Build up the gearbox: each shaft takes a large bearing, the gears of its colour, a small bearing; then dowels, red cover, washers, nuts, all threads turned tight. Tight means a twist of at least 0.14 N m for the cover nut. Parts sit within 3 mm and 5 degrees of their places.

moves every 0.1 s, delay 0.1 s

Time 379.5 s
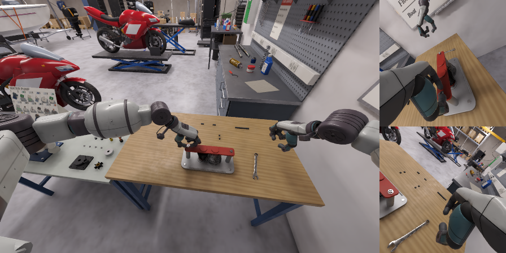C545 R607624346500600500486500599013t524534633i526582636m508554593e671555222 L499641352499600501400499497005t525460633i527423635m509446593e369572311

L501500500499544501500e530521517
L502500499499550501500
L502501497498555501500
L501498499499557501500
L501499498499546501500
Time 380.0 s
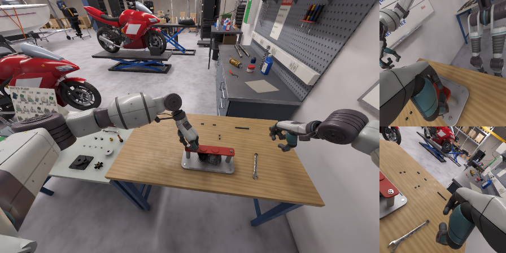C545 R607624346500600500486500599013t524534633i526582636m508554593e672555222 L500641351501600501431500572006t525460633i527423635m509446593e384579320

L501499499499525502500
hold
hold
hold
L500500500500500500500t500499500i500502500
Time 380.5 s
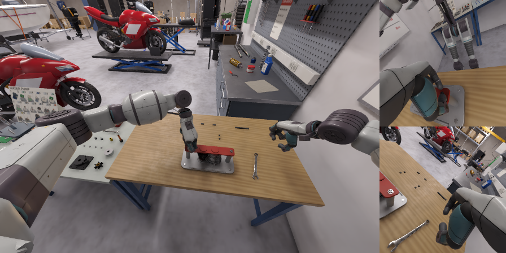C545 R607624346500600500486500599013t524534633i526582636m508554593e672555222 L500641351500600500456500590006t525460633i527423635m509446593e395579326

Lt499495500i500505500
hold
Lt500496500i501505500
L500500500t500502499i500505500
Li501505500
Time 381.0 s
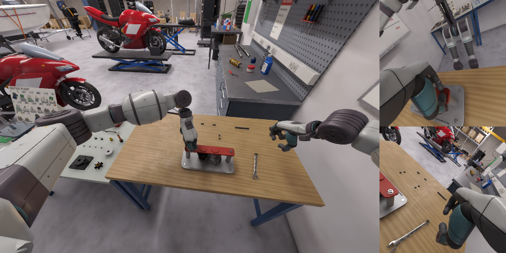C545 R607624346500600500486500599013t524534633i526582636m508554593e672555222 L500641351500600500456500590000t524457634i527429635m509446593e395579326

Lt500500499i500500499
Lt501495499i501503498m500500499
Lt501492498i501505497m500501496
Lt501491496i501507496
L500501500500497500500i501508496m500500496
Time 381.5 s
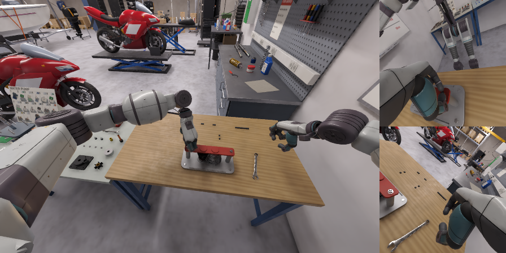C545 R607624346500600500486500599013t524534633i526582636m508554593e671555222 L500641351500600500457500590000t524457633i527430636m509446590e395579326

L500501501500479500500t501491496m500500496e481499490
L500501502500458500500m500500496
L499501503500445499500m500500496e453499471
L498501503500444499500
L498501503500448498500m500500496
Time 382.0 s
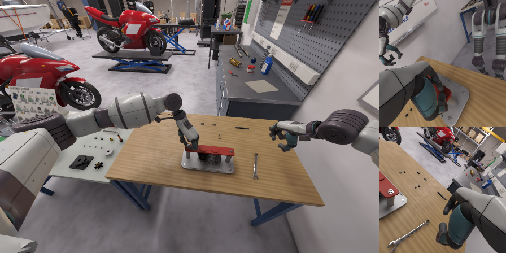C545 R607624346500600500486500599013t524534633i526582636m508554593e672555222 L500641352499600500415499553000t524457633i527429636m509446584e384579320

L499501502500454498500
L499501502501457498500
L498502502501459499500m500499498
L498502502501460499500
L498502502500460499500
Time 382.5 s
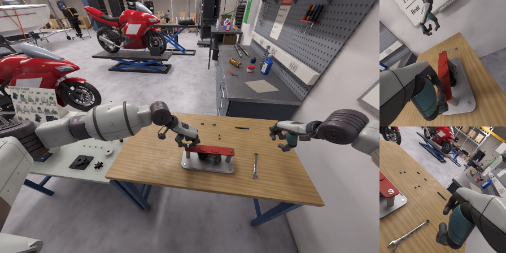C545 R607624346500600500486500599013t524534633i526582636m508554593e671555222 L499641352499600500402499479000t524457633i527429636m509445580e369578309

L498502501500460499500
L498502501501460499500
L498502501501457500500
L498502501501452500500
L498502500500448500500
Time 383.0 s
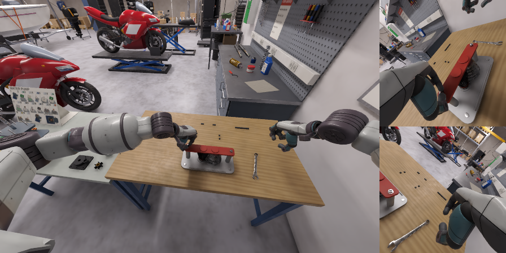C545 R607624346500600500486500599013t524534633i526582636m508554593e671555222 L499641352500600499440499420000t524457633i527429636m509445579e369586305

L499502499501445500500
L500501499501445501500e552537518
L500501499501447501500
L501501500500453502500e552521520
L501501500500470502500e535508516
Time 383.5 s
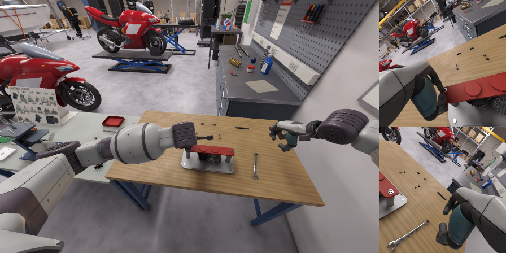C545 R607624346500600500486500599013t524534633i526582636m508554593e671555222 L498641352502600500526500403000t524457633i527430636m509445579e388604310

hold
hold
hold
hold
Lt501495498i501504498
L500502501500499500500t499500500i500501500
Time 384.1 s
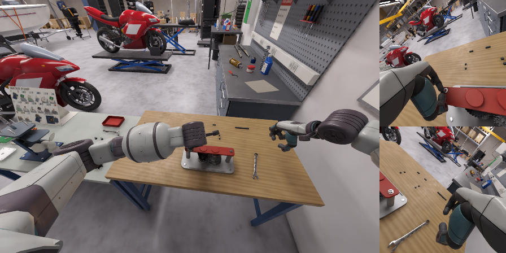C545 R607624346500600500486500599013t524534633i526582636m508554593e671555222 L498641352500600500543500410000t524457633i527430636m509445579e397606314

Lt500501500i500499500
Lt500501500
Lt501501500i500498500
Lt501502500i500498500
Lt500505500i499496500
L501500500t500505500i499496500
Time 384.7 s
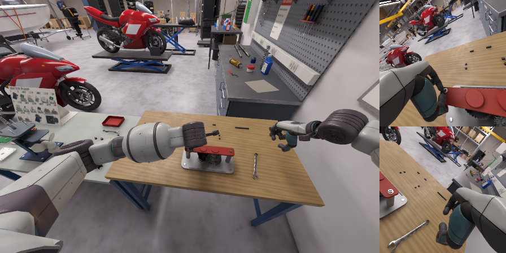C545 R607624346500600500486500599013t524534633i526582636m508554593e671555222 L498641352500600500543500410003t524460633i527428636m509445579e397606314

Lt500503500i499496500m500500502
Lt500499500m500501507
L500500500500512500500t500497500m500502509
L500500501500533500500m500501509e464476494
L499500502500550500500m500499506
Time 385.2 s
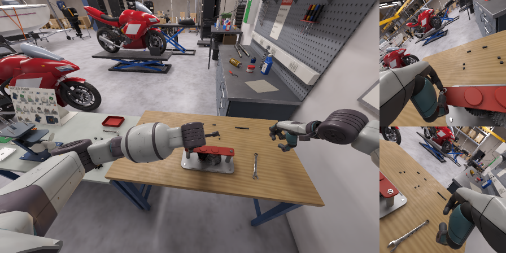C545 R607624346500600500486500599013t524534633i526582636m508554593e671555222 L498641352499600500534500406006t524462633i526423636m509447587e396605314

L499499501500557500500m500499504e442461482
L500499500499556499500
L501498501499554498500e456463483
L501500501499551498500
L500499502500547498500
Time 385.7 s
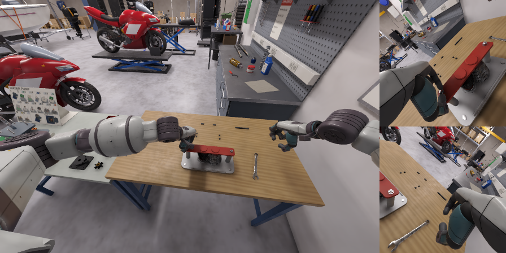C545 R607624345500600500486500599013t524534633i526582636m508554593e672555222 L499641352497600500445499417006t524461633i526423636m509446592e373588308

L500500500499543498500m500500501
L500499501499540498500
L501499500499539498500e500475510
L501499501499537499500
L501499501499537499500
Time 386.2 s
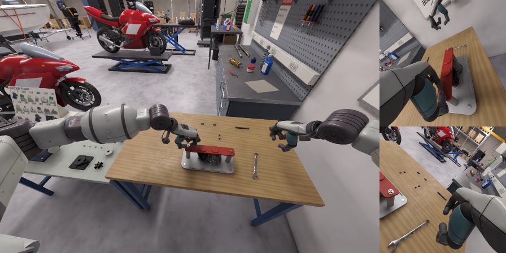C545 R607624345500600500486500599013t524534633i526582636m508554593e672555222 L499641352499600501404499474006t524461633i526423636m509446593e368576308

L501500500498539500500
L501500499499541500500
L501500499499544500500
L501500499499549501500
L501501498499554501500
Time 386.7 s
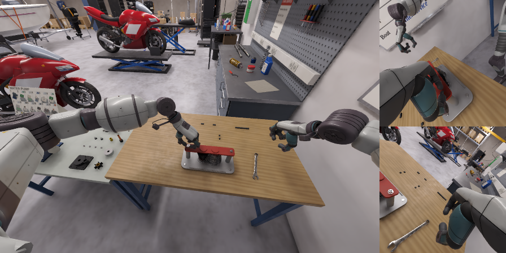C545 R607624345500600500486500599013t524534633i526582636m508554593e672555222 L499641352500600501409500542006t524461633i526423636m509446593e376574316

L502500498499556502500
L501500499499545502500e543498525
L501499500499525502500
hold
hold
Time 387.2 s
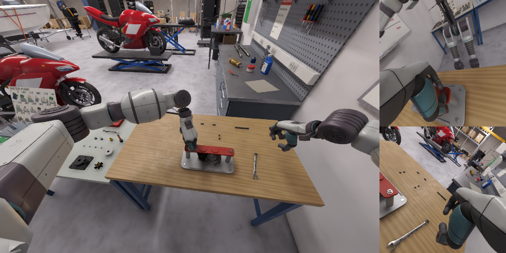C545 R607625346500600500486500599013t524534633i526582636m508554593e671555222 L499641352501600500457500590006t524461633i526423636m509446593e393576327

hold
hold
L501500500
hold
L501500500
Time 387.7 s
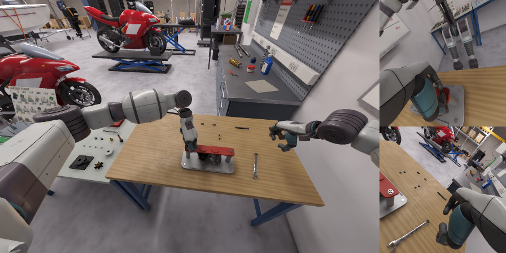C545 R607625346500600500486500599013t524534633i526582636m508554593e671555222 L500641351500600500457500590006t524461633i526423636m509446593e395576327

hold
hold
hold
Lt501497500i501504499
Lt501495500i501506499
Lt500496500
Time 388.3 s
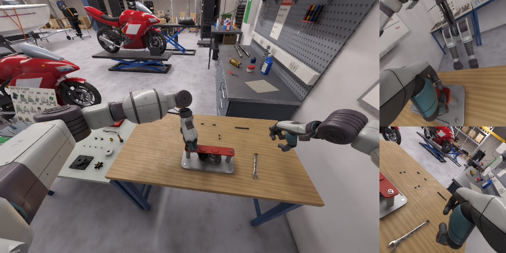C545 R607624346500600500486500599013t524534633i526582636m508554593e671555222 L500641352499600500457500590003t524459633i527425635m509446593e395576328

Lt500497500i500505500
Lt500502500i500504501
Lt500500499i500501499
Lt501496498i501503497m500500497
Lt501493497i501506496m500501496
L500500500500489500500t501492497m500501496
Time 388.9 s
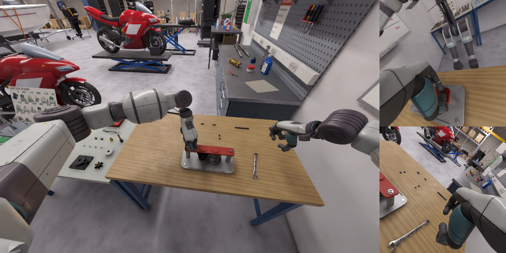C545 R607624346500600500486500599013t524534633i526582636m508554593e671555222 L500641352499600500457500590000t524457633i527429635m509446591e395576328

L499500500500468500500i502508496m500500496
L499500501500451499500t500491496m500500496e456500474
L498500501500445498500m500500496
L498500501500447498500m500500496
L498500500500453498500
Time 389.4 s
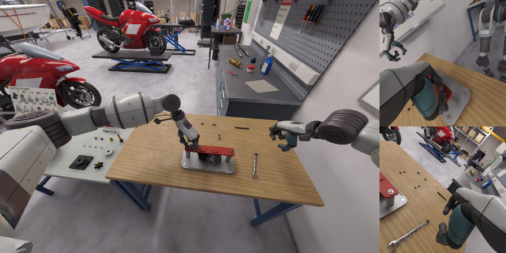C545 R607624346500600500486500599013t524534633i526582636m508554593e672555222 L500641352499600500411499546000t524457633i528429635m509447585e382576320

L499500500501457499500m500500496e470492479
L499500500501460499500
L499500500501461498500e482504482
L499500500500462498500m500498498
L499500499500462499500
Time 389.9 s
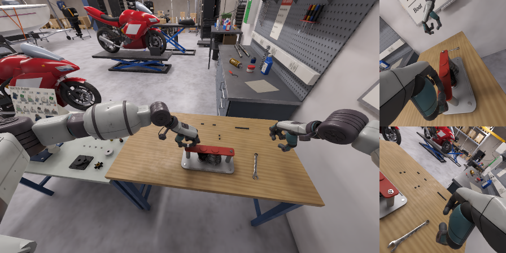C545 R607624346500600500486500599013t524534633i526582636m508554593e671555222 L499641352499600500403499475000t524457633i528429635m509446580e369574310

L499501499500461500500
L500500499501460500500
L500501499501457500500
L500501499501453500500
L500501499501448500500e532533512
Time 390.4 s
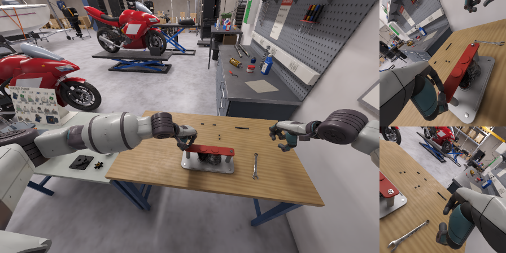C545 R607624346500600500486500599013t524534633i526582636m508554593e672555222 L499641352500600499441499419000t524457633i528429635m509444579e369583306

L500501499501445500500
L500501499501443501500e554536521
L500501499500443501500
L501501499500454502500
L501501500500475502500
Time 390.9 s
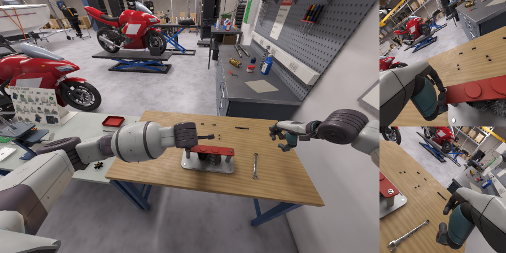C545 R607624346500600500486500599013t524534633i526582636m508554593e671555222 L498641352502600500531499405000t524457633i528429635m509444579e389600313

hold
hold
hold
Lt501493497i500506497
Lt501498499i500502499
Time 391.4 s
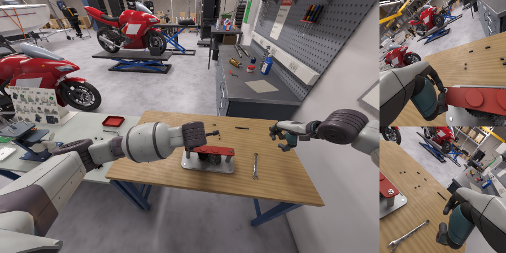C545 R607624346500600500486500599013t524534633i526582636m508554593e672555222 L498641352500600500543500410000t524457633i528429635m509444579e397605314

Lt500501500i501500500
Li500499500
Lt500501500i500498500
L500500500t500502500i500498500
Lt500504500i500496500
Lm500500501
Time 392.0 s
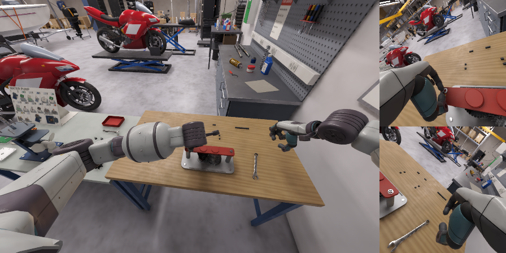C545 R607624346500600500486500599013t524534633i526582636m508554593e671555222 L498641352500600500543500410003t523459633i528427635m509444579e397605314

Lt501501500i499496500m500501506
Li499498500m500500507
L500500500500503500500i499499500m500500507
L501500501500521500500m500500507e476483497
L500500501500542500500m500501506
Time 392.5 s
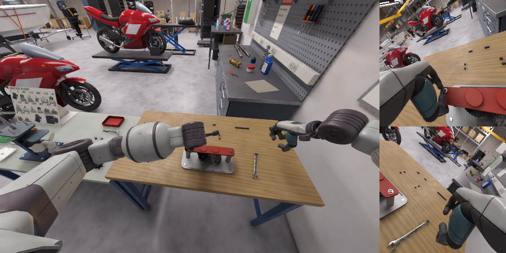C545 R607624346500600500486500599013t524534633i526582636m508554593e671555222 L498641352500600500540500408006t524461633i527423635m509445587e397605314

L499500502500554500500m500500504e442461484
L499500500500557499500m500500502
L500498501500556499500
L501499500500554498500e461465485
L502498501499549498500
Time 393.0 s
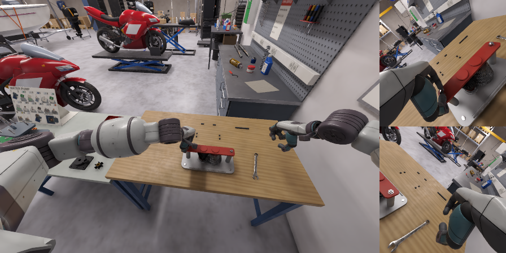C545 R607624346500600500486500599013t524534633i526582636m508554593e672555222 L499641352497600500452499412006t524461633i527423635m509446592e375589309

L501499501499543498500
L501498501499540498500
L500499500499538498500
L501499501499538498500e503477511
L501500501499537499500
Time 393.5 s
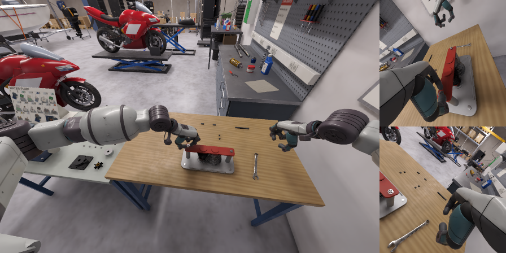C545 R607624345500600500486500599013t524534633i526582636m508554593e672555222 L499641352499600501406499466006t524461633i527423635m509446592e367576308

L502499501499538500500
L502500499498539500500
L501499500499542500500e526518515
L501500499499547500500e534525518
L501501498499553501500
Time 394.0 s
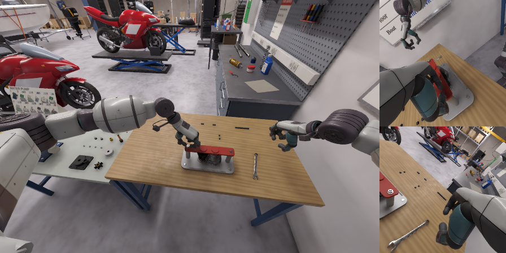C545 R607624346500600500486500599013t524534633i526582636m508554593e671555222 L499641352500600501406500533006t524461633i527423635m509446592e374574315

L502500498499557501500
L502499498499554502500
L502499499499536502500
hold
hold
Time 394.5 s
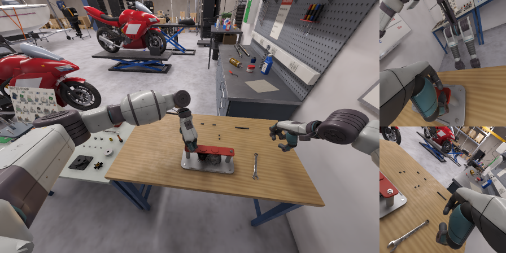C545 R607624345500600500486500599013t524534633i526582636m508554593e671555222 L499640351501600500456500590006t524461633i527423635m509446592e393580325

hold
hold
hold
Lt500498500i500502500
Lt500495500i501505500
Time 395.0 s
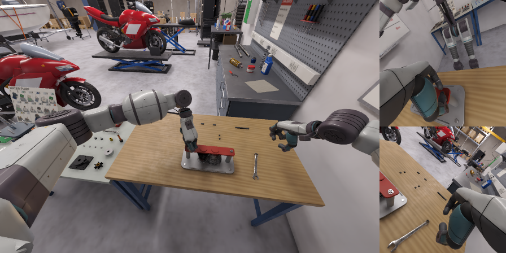C545 R607624345500600500486500599013t524534633i526582636m508554593e671555222 L500640351500600500457500590006t524461633i527423635m509446592e395579326

hold
Lt500496500i501505500
Lt500502500i500505500
Li500505500
Lt500499499i500502499
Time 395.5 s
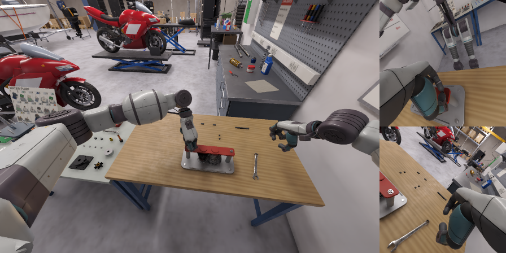C545 R607624345500600500486500599013t524534633i526582636m508554593e672555222 L500640351500600500457500590000t524458633i527430636m509446592e395579326

Lt501494498i501504497m500500497
Lt501491496i501506495m500501496
Li501507495m500500496
L500500500500497500500t501491496i502509495m500500496e497497499
L500501501500480500500t501491497m500500496e482498490
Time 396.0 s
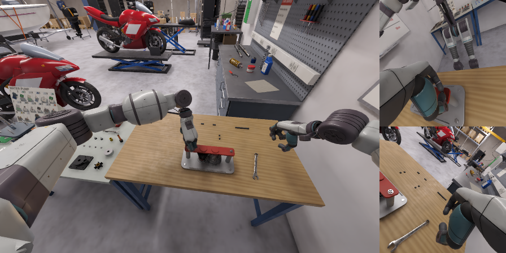C545 R607624345500600500486500599013t524534633i526582636m508554593e672555222 L500640351500600500456500590000t524457633i527430636m509446588e395579326

L500501502500460500500m500500496
L499501502500448499500m500500496
L499501502500446499500e455498471
L499501502500450498500m500500496
L499501502500454498500
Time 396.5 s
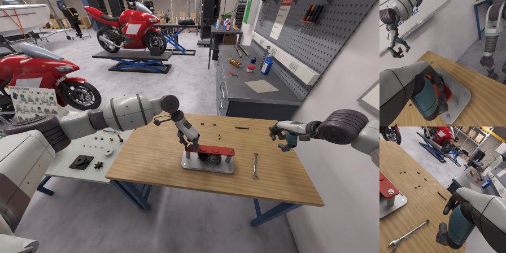C545 R607624346500600500486500599013t524534633i526582636m508554593e672555222 L500641352498600500408498539000t524457633i528430636m509446582e381579318

L499501501501457498500
L499501501501459499500m500499498e480515476
L499501501500460499500e488530475
L499502500500459499500
L499502500501458499500
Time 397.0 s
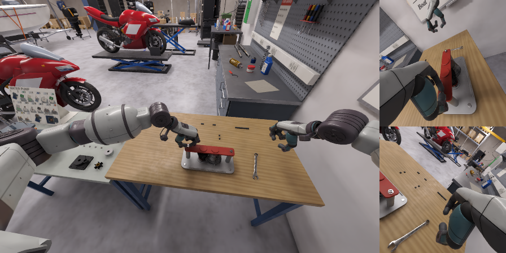C545 R607624345500600500486500599013t524534633i526582636m508554593e672555222 L499641352499600499405499468000t524457634i528430636m509445578e369583307

L499502500501457500500
L499502500501455500500
L499502500501452500500
L499502499501449500500
L500502499501450501500
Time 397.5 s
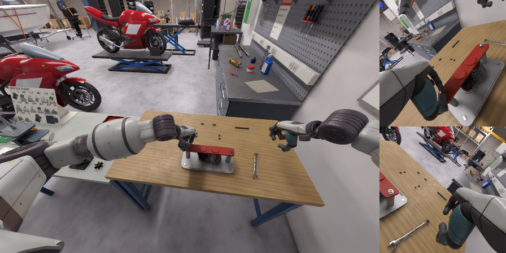C545 R607624346500600500486500599013t524534633i526582636m508554593e672555222 L499641353501600499455500411000t524457634i528430636m509445578e372595303

L500501499501466502500
L501501500501485502500i501508496
hold
hold
hold
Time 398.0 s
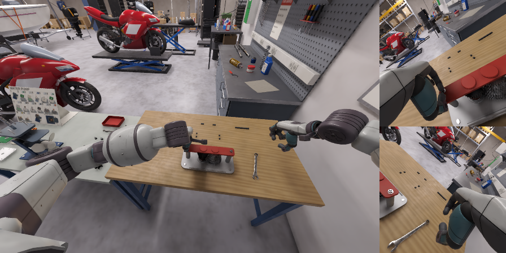C545 R607624346500600500486500599013t524534633i526582636m508554593e671555222 L499640352501600500492500400000t524457634i528430636m509445578e383606305

L501500500
L501499500
L501498500e500496503
L500497500
L500496500t502491495
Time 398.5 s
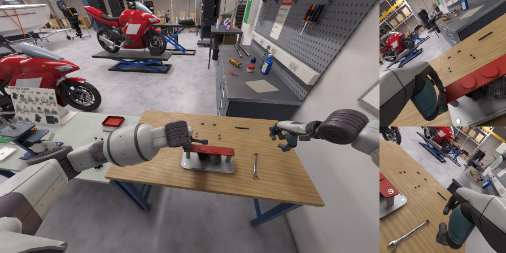C545 R607624346500600500486500599013t524534633i526582636m508554593e672555222 L499640352500600500492500400000t524457634i528430636m509445578e384605305

L500497500
L501496500
L500495500
L500494500
L500495500
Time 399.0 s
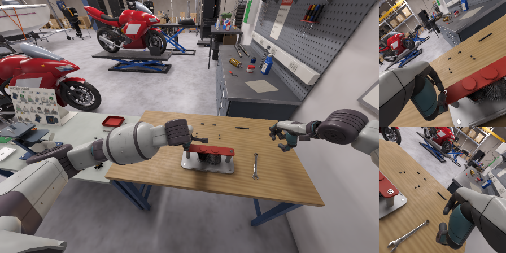C545 R607624346500600500486500599013t524534633i526582636m508554593e671555222 L499638352500600500492500400000t524457634i528430636m509445578e384604306

L500497500
L500499500
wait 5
L499500500
hold
hold
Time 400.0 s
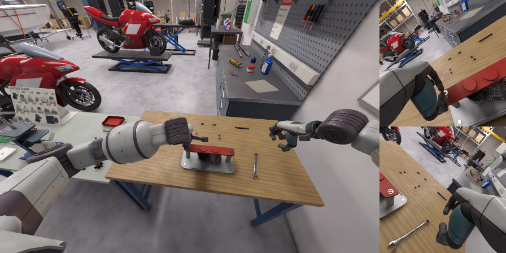C545 R607624346500600500486500599013t524534633i526582636m508554593e671555222 L499637352500600500492500400000t524457634i528430636m509445578e384604307

hold
R489501501500497500500 L499495500
R477502503500494500500 L497489501
R461504505500489500500 L489481504
R452505506500486500500 L479479507
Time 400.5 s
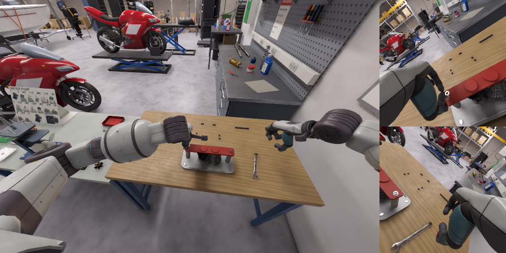C545 R602625346500600500481500598013t524534633i526582636m508554593e671557225 L498634353500600500492500400000t524457634i528430636m509445578e383603307

R445505507500485500500e492516536 L464479513e468477490
R443504507500485500500e490516539 L452483517t503490495i501507497e459472481
R443504507500484500500e488517540 L445485520e454470474
R443505506500484500500e485518540 L444487519e456471471
R444506506499484500500e483518541 L447490518e460473470
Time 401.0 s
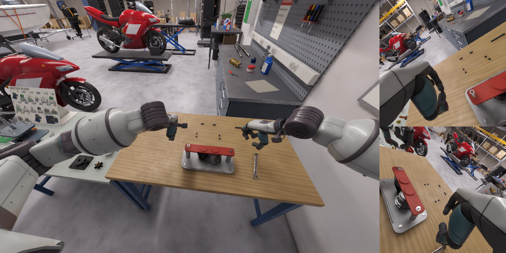C545 R574627349501600500455500589013t524534633i526582636m508554593e667565242 L477625360500600500492500400000t525457633i528429637m509445578e368592301

R444505506500484500500e481517542 L452493517e466476472
R444504507500484501500e479516542 L464499513e476483478
R444506506500484501500e477516542 L477506508t501491496i501509495e485491485
R444505507500484500500e474515543 L490507504
R445504507500484500500e472514543
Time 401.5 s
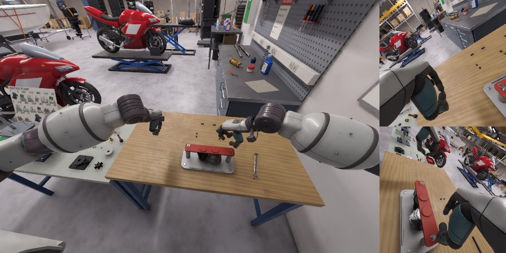C545 R546630352500600500432500574013t524534633i526582636m508554593e657573263 L459624366500600500492500400000t526456633i527429637m509445578e354582289

R445504507500484501500e469513542 L500500500
R444506506500484501500e467513541 Lt500494496i501506496
R444504507500485500500e464510541 Lt500496497i501504497
R444505506500485500500e462510540 Lt500496498m500500501
R448507506500485500500e463509536
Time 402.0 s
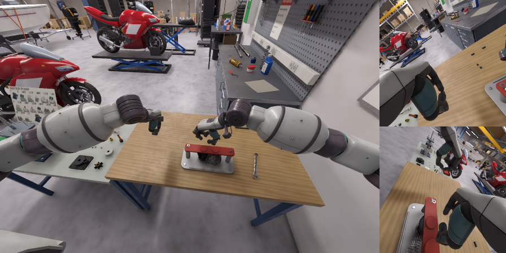C545 R518632356501600500415501553013t524534633i526582636m508554593e641579284 L458624366500600500492500400000t525457633i527429637m509445578e353582288

R454509505500487501500e466509530
R467511504500491501500
R481511502500495501500
R493508500
R498503499
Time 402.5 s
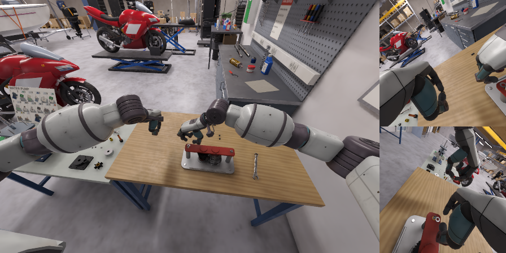C545 R501637358501600499407501538013t524534633i526582636m508554593e627583297 L459624366500600500492500400000t525457633i527429636m509445579e353581288

hold
hold
hold
R497501497i500499499
R495502494t501503499i501497498m500500499
R495506494t500501500i500499500m500501500
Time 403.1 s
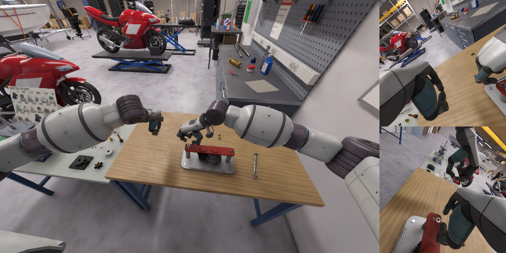C545 R500637357500600500407500538013t524534633i526582635m508554593e626584297 L459624366500600500492500400000t525457633i527429636m509445579e353581288

R498509498t500501500i500499500m500500499
R500510500t500504499i500496499m500500497
R500507501t501507498i501493498m500499496
R500506500t500499500i500500501m500500502
R500505500i499504501m500500503
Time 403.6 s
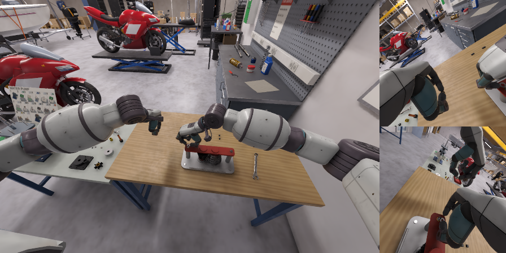C545 R499641356500600500407500538004t525540632i527575634m509554589e625587297 L459624366500600500492500400000t525457633i527429636m509445579e353581288

hold
R500501500t500499501i500502501
Ri500502501
Lt499496498m500500501
hold
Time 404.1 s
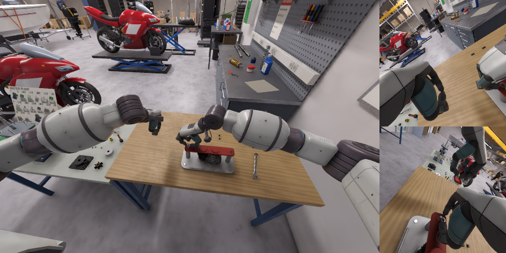C545 R499642356500600500407500538010t524536633i526579635m509554592e625587297 L459624366500600500492500400000t525457633i527429636m509445579e353581288

Rt500504500i500498501
Rt500505500i500496501
hold
Rt500503500i500496500
Ri501496500
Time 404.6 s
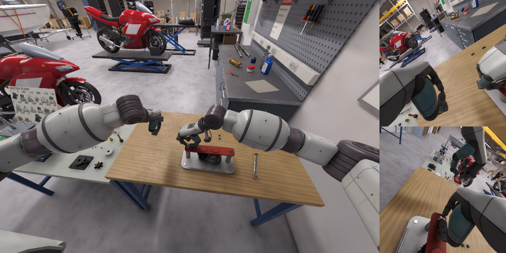C545 R499642356500600500407500538003t524541633i527576635m509554592e625587297 L459624366500600500492500400000t524457633i527429636m509445580e353582288

Rt500502500i501496501 Li501505498m500500499
Rt500503500i500496501
Rt500499499i499500500 Lt501495498
Rt500502498i500499499m500500499
Rt500504498i500497498m500499496 Li501506497
